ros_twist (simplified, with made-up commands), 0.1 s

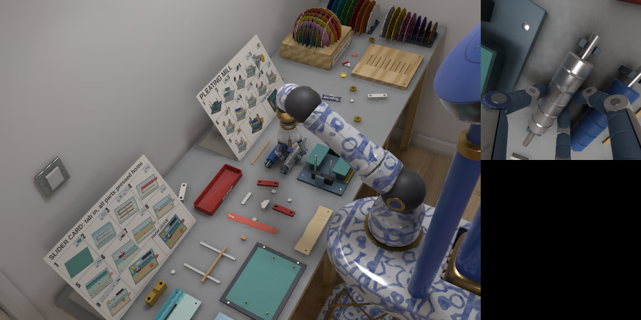R 505 -218 24, -5 0 -100, 100 1 -5, 31, tips 0 -29 146, 15 14 144, -15 14 144. Base. Camera -65 815 1290, 42 -54 -73, -84 -53 -9

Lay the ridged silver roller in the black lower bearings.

twist: {linear: {x: 0.004, y: 0.000, z: 0.066}, angular: {x: 0.00, y: 0.00, z: 0.00}}
gripper: {position: 0.016}
thumb: {thumb_x: 0.000, thumb_y: 0.000, thumb_z: 0.000}
index: {index_x: 0.000, index_y: 0.000, index_z: 0.000}
middle: {middle_x: 0.000, middle_y: 0.000, middle_z: 0.000}
cmd_vel: {linear: {x: 0.000, y: 0.000}, angular: {z: 0.00}}
